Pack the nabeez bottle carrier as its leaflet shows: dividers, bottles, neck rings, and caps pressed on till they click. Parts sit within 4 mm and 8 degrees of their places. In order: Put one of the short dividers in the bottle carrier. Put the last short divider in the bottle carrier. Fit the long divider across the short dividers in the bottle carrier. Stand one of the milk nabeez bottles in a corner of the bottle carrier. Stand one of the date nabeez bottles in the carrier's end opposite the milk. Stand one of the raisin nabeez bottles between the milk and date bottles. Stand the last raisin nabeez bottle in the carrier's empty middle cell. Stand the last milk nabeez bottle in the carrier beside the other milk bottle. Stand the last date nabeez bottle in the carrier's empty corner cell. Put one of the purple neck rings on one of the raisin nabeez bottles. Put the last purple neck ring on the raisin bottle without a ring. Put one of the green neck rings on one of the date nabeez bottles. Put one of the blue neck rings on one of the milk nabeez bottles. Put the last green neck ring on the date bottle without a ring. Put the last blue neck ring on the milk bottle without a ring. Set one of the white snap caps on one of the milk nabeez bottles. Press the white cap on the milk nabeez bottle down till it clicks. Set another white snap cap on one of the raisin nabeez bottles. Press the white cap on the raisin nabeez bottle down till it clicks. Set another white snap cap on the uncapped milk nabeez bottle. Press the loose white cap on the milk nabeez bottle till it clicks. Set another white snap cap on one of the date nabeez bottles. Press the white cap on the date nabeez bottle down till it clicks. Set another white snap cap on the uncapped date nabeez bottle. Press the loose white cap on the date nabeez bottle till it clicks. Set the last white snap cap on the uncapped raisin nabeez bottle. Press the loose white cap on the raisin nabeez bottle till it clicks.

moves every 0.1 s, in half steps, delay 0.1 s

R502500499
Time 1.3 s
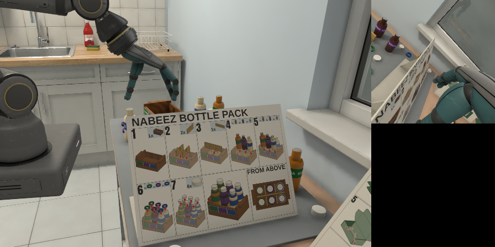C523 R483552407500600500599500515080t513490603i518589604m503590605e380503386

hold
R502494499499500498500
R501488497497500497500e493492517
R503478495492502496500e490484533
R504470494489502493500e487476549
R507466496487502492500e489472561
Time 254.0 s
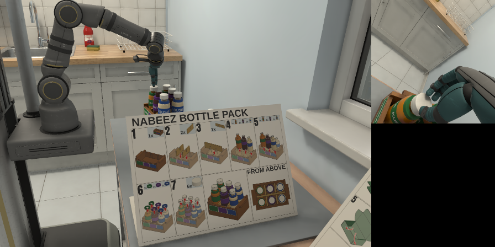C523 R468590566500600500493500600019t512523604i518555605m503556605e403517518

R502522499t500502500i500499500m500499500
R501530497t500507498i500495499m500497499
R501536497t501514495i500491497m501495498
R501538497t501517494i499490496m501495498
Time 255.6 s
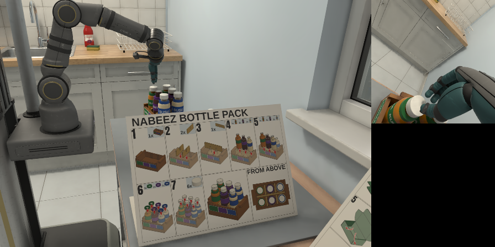C523 R468586567500600500493499600012t513527605i518552606m503552606e402517518

R505494503499504498500t500496500i500503500m500503500
R517482513502510493500t500491500i500509500m500509500
R535476528502522487500t500486500i500514500m500514500
R556478547504538480500t500483500i500517500m500515500
R571488561502550474500i500513500m500513500
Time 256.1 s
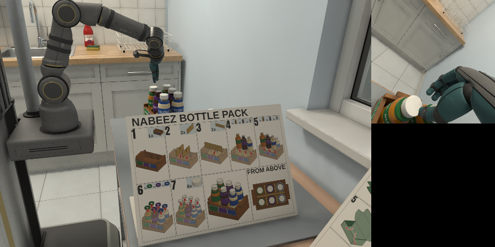C523 R470584568502600501498499600027t513520605i518559606m503559606e402517518

R576500565501554470500
R580508570498556469500t500496500
R586516575495560466500
R587524577495560466500
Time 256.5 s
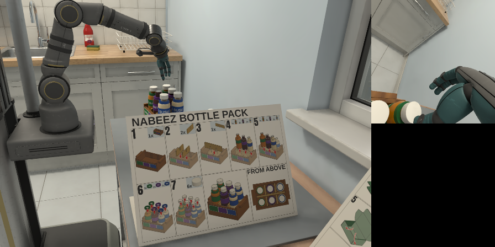C523 R482584577516599498524498597052t513507605i518572606m503572606e402517520

R579532573496554468500
R563550561496544474500
R547582546496532480500
R535606530497522486500
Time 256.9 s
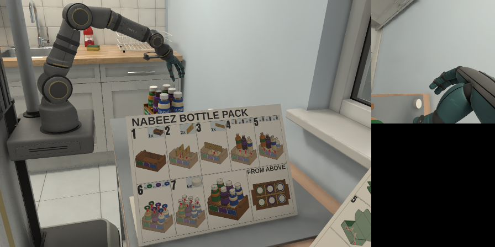C523 R495588588529595487552495586053t513506605i518572606m503572606e407520529

R531608517
R537590509
R549564507
R561546507499500498500
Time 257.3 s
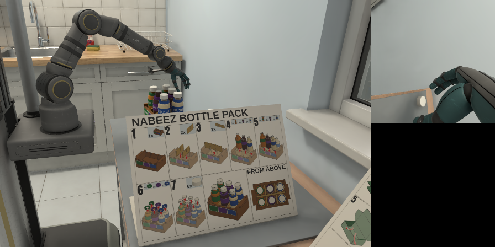C523 R500604592533593483559493580053t513506605i518572606m503572606e412526539

R570536508
R575532509
R575530509
R573530510
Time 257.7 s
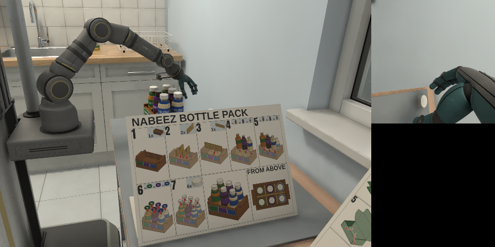C523 R510610594534592483559493580053t513506605i518572606m503572606e421534542

R573528510
R573528510
R575528509
R573530510
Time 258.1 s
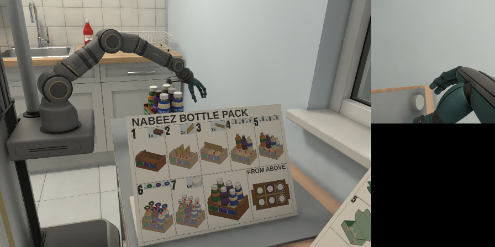C523 R522615595534593483559493580053t513506605i518572606m503572606e430544544

R571532510
R561536507
R544542504
R524542503
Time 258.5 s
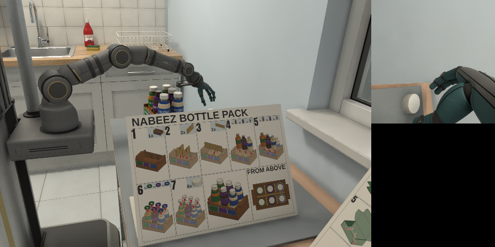C523 R533620597534593483559494580053t513506605i518572606m503572606e438559545

R511530501
hold
hold
R499500498
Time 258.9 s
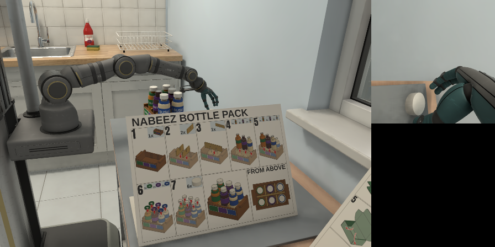C523 R536626597534592483559493580053t513506605i518572606m503572606e440567545

hold
hold
R499508498t500502500i500499500m500498500
R499520498t500505500i500496500m500495500
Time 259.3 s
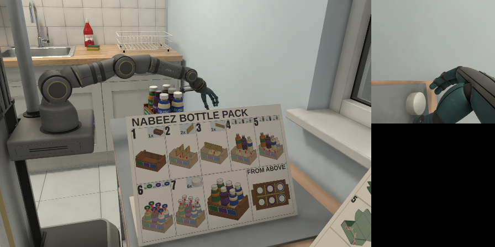C523 R536626597534592483559493580053t513506605i518572606m503572606e440567545

R499528498
R499526498t500505500i500496500m500495500
R499518498t500504500i500495500m500494500
Rt500504500i500495500m500494500
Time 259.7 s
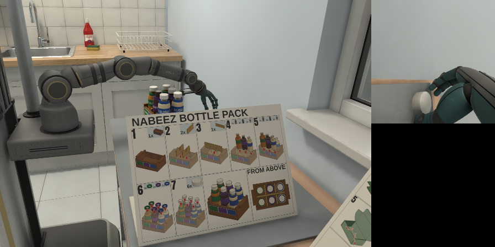C523 R536629597534592483559493580045t513511605i518568606m503568606e440568545

Rt500504500i500495500m500494500
Rt500504500i500494500m500494500
Rt500504500i500494500m500494500
Rt500504500i500494500m500494500
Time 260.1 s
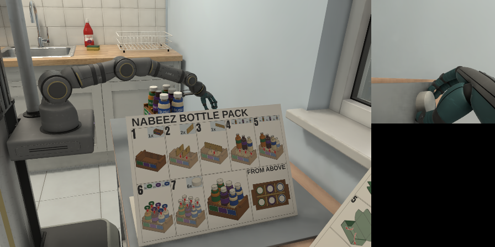C523 R536631597534592483559493580034t513515605i518562606m503560606e440569545

Rt500500499i500494500m500499500
Rt501507499i500496499m500497499
Rt501515497i500492498m501496498
R499494498500502500500t501516497
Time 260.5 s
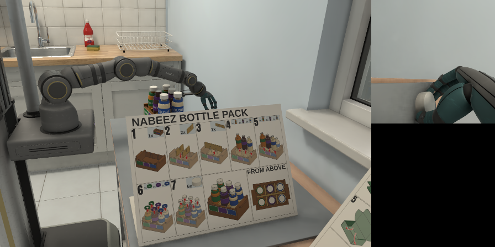C523 R536631597534592483559493580030t513515604i518558606m503557606e440569545

R494476494500506500500
R482452489500512500500t501515497i499491497m500494498
R457424472500528500500
R432402453500544500500
